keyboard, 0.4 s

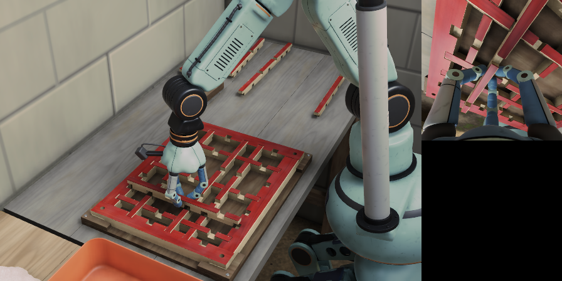R -65 834 961, -4 100 -6, 48 7 87, 16, tips 0 -18 146, 12 9 145, -12 9 145. Base. Camera 889, 0 58 82, 100 0 0

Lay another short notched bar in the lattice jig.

> f5 x15 thumb 0 -2 0 index 2 1 1 middle -2 1 1
